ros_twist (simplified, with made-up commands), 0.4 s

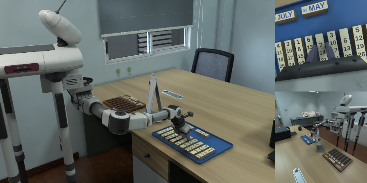R 789 -206 786, 45 12 -88, 27 -96 0, 29. Base. Camera 64 -1351 1558, 33 88 -34, 93 -36 -3

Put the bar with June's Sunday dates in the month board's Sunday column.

twist: {linear: {x: 0.000, y: 0.000, z: -0.022}, angular: {x: 0.00, y: 0.00, z: 0.00}}
gripper: {position: 0.029}
cmd_vel: {linear: {x: 0.000, y: 0.000}, angular: {z: 0.000}}
